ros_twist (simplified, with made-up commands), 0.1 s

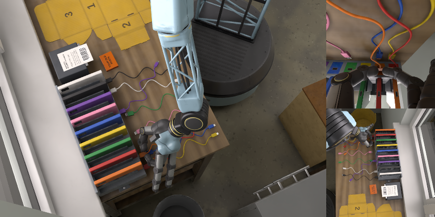R 829 -58 775, 46 -42 -78, 69 73 2, 8, tips 0 -18 159, 30 126 155, 0 14 160, -30 127 154. Camera 1074 107 2052, -31 -13 -94, -38 92 0

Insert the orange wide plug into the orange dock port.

twist: {linear: {x: 0.011, y: -0.013, z: -0.001}, angular: {x: 0.00, y: 0.00, z: 0.00}}
gripper: {position: 0.000}
thumb: {thumb_x: 0.000, thumb_y: 0.000, thumb_z: 0.000}
index: {index_x: 0.000, index_y: 0.000, index_z: 0.000}
middle: {middle_x: 0.000, middle_y: 0.000, middle_z: 0.000}
ring: {ring_x: 0.000, ring_y: 0.000, ring_z: 0.000}
